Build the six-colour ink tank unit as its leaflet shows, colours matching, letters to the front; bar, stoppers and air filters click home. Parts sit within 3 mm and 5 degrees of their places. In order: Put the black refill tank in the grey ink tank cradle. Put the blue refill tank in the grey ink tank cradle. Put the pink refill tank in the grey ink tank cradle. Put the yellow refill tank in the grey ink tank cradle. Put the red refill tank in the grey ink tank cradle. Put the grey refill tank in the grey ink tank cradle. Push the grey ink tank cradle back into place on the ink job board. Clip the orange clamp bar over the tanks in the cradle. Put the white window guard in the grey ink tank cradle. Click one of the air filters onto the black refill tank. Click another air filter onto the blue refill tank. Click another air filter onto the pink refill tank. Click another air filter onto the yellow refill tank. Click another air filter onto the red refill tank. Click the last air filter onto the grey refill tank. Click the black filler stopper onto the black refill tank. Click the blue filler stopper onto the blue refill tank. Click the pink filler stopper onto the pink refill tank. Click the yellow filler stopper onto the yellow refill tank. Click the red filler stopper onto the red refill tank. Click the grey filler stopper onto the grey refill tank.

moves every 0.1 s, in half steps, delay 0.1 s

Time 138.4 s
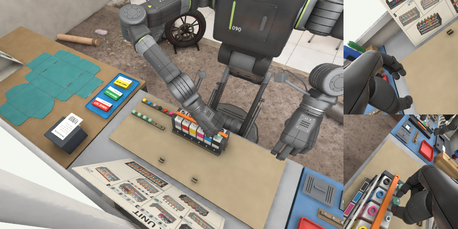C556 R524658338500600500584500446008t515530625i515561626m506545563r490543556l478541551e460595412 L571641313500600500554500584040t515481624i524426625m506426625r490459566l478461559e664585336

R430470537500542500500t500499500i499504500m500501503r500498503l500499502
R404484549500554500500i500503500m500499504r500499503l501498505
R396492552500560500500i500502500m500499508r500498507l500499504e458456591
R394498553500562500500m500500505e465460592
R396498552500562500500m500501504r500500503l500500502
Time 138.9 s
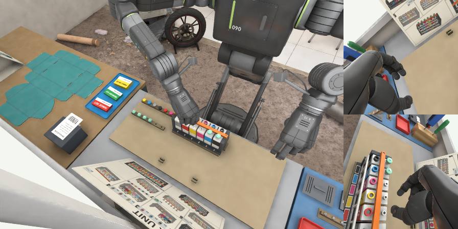C556 R502653348500600500555500416011t515528625i515565626m506543569r490541562l478540556e450585429 L571641313500600500554500584040t515481624i524426625m506426625r490459566l478461559e664584336

R394500553500562500500m500500502r500500502
R393498552500562500500m500500502r500500502l501500502
R394500553500562500500m500500502l501500502e485506584
R396504552501560501500m500500502e491510572
R408526545501554501500m500500502e493520555
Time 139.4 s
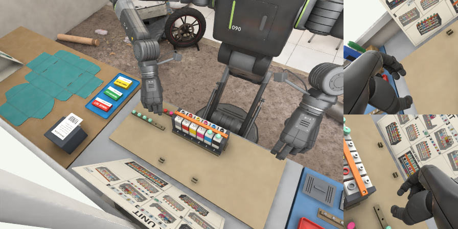C556 R475653362501600499501499400011t515528625i515565626m506544573r490541565l478539558e444582453 L571641313500600500554500584040t515481624i524426625m506426625r490459566l478461559e664585336

R425554536501544501500l500500501e495528534
R458586520501526501500m500500501
R485602507
R501600501
R503580500
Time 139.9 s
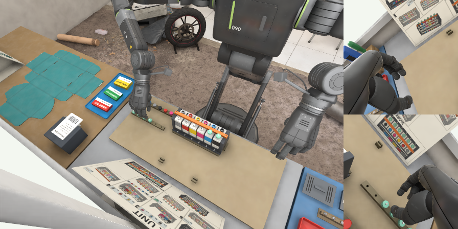C556 R461670368500600500475500403011t515528625i515565626m506544574r490541566l478539559e442591460 L571641313500600500554500584040t515481624i524426625m506426625r490459566l478461559e664585336

R501554501
R501530501
hold
hold
R501498501
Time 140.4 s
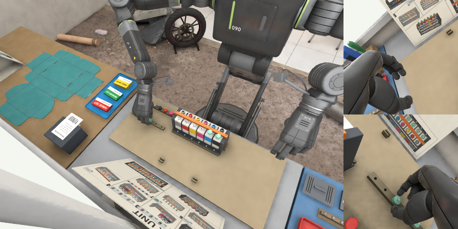C556 R462683368500600500475500403011t515528625i515565626m506544574r490541566l478539559e442598457 L571641313500600500554500584040t515481624i524426625m506426625r490459566l478461559e664585336

hold
hold
hold
R500500500
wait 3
R503500500t500506500i500494500
R503502500
Ri500494500
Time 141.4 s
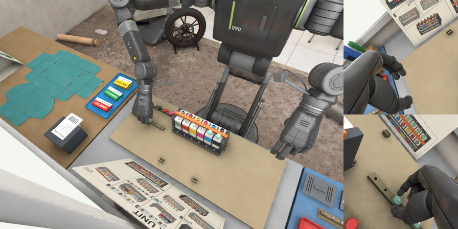C556 R462683367500600500475500403010t515530625i515564626m506544574r490541566l478539559e442598457 L571641313500600500554500584040t515481624i524426625m506426625r490459566l478461559e664585336

Rt500501499i500498499
Rt501506498i501494498m500500499l501500499
Rt501508497i501492497m500500497r500500497l501500497
hold
Rm500500497r500500497
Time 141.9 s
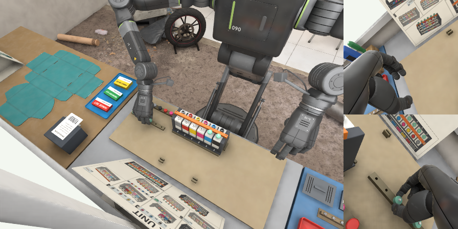C556 R462684367500600500475500403004t515533624i516560625m506544573r490541565l479539558e442599456 L571641313500600500554500584040t515481624i524426625m506426625r490459566l478461559e664585336

R501492501m500500497r500500497l500500498e500488497
R501480501i501493498m500500497l500500498e500484500
R501462501
R500444500m500500497r500501497l501501498
R500416500
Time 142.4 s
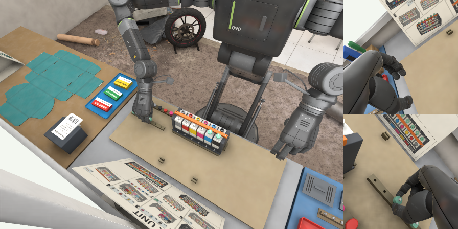C556 R462680367500600500475500403004t515533624i516560625m507544569r490540561l478540555e442596457 L571641313500600500554500584040t515481624i524426625m506426625r490459566l478461559e664585336

R503396500501498499500e503448523 Le500498500
R520394494501488499500m500500497r500501498l500501499e504446513
R541408484500474500500e506450497
R570444468500454500500
R592478458500440500500
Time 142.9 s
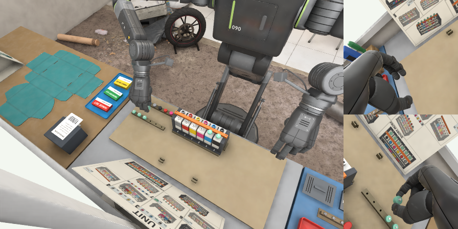C556 R466656366500600500484500401004t515533624i516560625m507544565r490542558l479541552e443584460 L571641313500600500554500584040t515481624i524426625m506426625r490459566l478461559e664584336

R601496454500434500500
R603498452500432500500
R603498452500432500500
R603498452499432499500e523514411
R601498454499432499500e529526408
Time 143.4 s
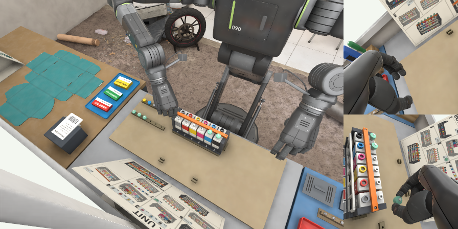C556 R492653354499600501541501409004t515533624i516560625m507544564r490542557l479541552e446582441 L571641313500600500554500584040t515481624i524426625m506426625r490459566l478461559e664584336

R599500457499434499500e535538408
R586510464499442499500e536542418
R566518473499454499500
R538520487499474499500
R513518498
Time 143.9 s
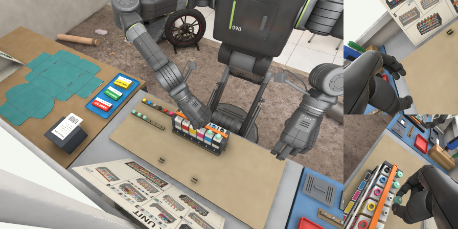C556 R515656343500600500583500443004t515533624i516560625m507544564r490542557l479541552e455590419 L571641313500600500554500584040t515481624i524426625m506426625r490459566l478461559e664584336

R499510504
hold
hold
hold
hold
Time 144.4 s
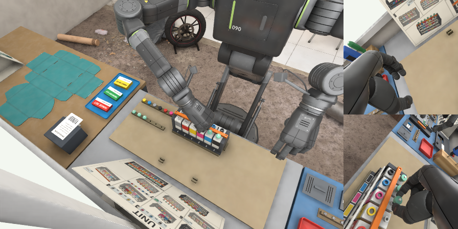C556 R517658342501600500584499447004t515533624i516560625m507544564r490542557l479541552e456593417 L571641313500600500554500584040t515481624i524426625m506426625r490459566l478461559e664584336

R499502501
R497504503
R499508504
R500508503
R500510503
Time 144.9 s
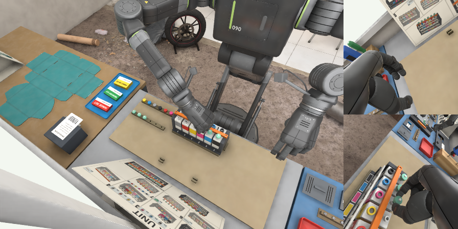C556 R517660342501600500584499446004t515533624i516560625m507544564r490542557l479541552e456593417 L571641313500600500554500584040t515481624i524426625m506426625r490459566l478461559e664584336

hold
hold
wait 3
R499498504
hold
hold
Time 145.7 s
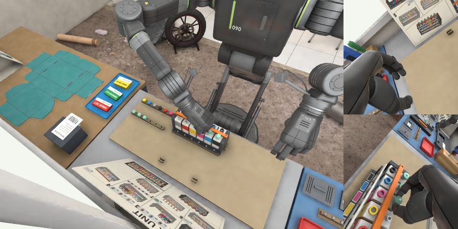C556 R517661342501600500584499446004t515533624i516560625m507544564r490542557l479541552e456594417 L571641313500600500554500584040t515481624i524426625m506426625r490459566l478461559e664584336

hold
R499502504t502512497i502488496
R499508504t502518494i503482493
R499514504m500501499r500501499l500500499
R497520506t502518494
R497520506
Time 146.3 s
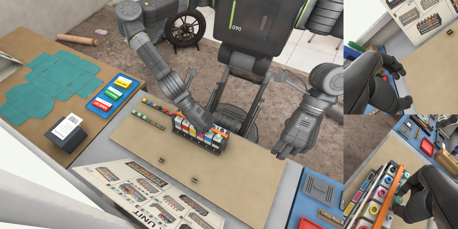C556 R517662342501600499584499446004t515533624i516559625m507545564r490542557l478542552e456595418 L571641313500600500554500584040t515481624i524426625m506426625r490459566l478461559e664584336

hold
R499512504
R499508504
R499508504
R499508504
hold
